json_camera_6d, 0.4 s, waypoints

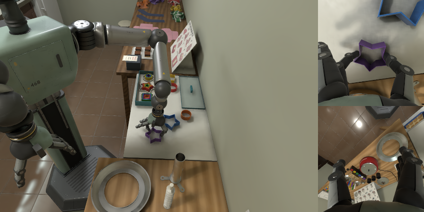R -336 170 573, -5 71 70, 62 -53 58, 126, tips 0 -75 145, 23 74 147, 0 74 147, -23 74 147. L -21 143 1078, -10 70 71, 92 34 -21, 56, tips 0 39 145, 23 -100 132, 0 -35 147, -23 -101 130. Base. Camera 896, 5 -71 -70
{"right": {"position": [-0.336, 0.170, 0.573], "rotation": [-0.787, -0.462, 0.409, 0.615, -0.533, 0.581], "gripper": 0.126, "thumb": [0.000, -0.075, 0.145], "index": [0.023, 0.074, 0.147], "middle": [0.000, 0.074, 0.147], "ring": [-0.023, 0.074, 0.147]}, "left": {"position": [-0.021, 0.143, 1.078], "rotation": [0.390, -0.631, 0.671, 0.916, 0.341, -0.211], "gripper": 0.056, "thumb": [0.000, 0.039, 0.145], "index": [0.023, -0.100, 0.132], "middle": [0.000, -0.035, 0.147], "ring": [-0.023, -0.101, 0.130]}, "base": [0.000, 0.000, 0.000]}

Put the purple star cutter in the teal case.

{"right": {"position": [-0.336, 0.170, 0.573], "rotation": [-0.787, -0.461, 0.410, 0.615, -0.534, 0.581], "gripper": 0.126, "thumb": [0.000, -0.075, 0.145], "index": [0.023, 0.074, 0.147], "middle": [0.000, 0.074, 0.147], "ring": [-0.023, 0.074, 0.147]}, "left": {"position": [-0.019, 0.093, 1.045], "rotation": [0.349, -0.644, 0.681, 0.932, 0.314, -0.182], "gripper": 0.041, "thumb": [0.000, 0.036, 0.145], "index": [0.023, -0.098, 0.134], "middle": [0.000, -0.030, 0.146], "ring": [-0.023, -0.094, 0.136]}, "base": [0.000, 0.000, 0.000]}
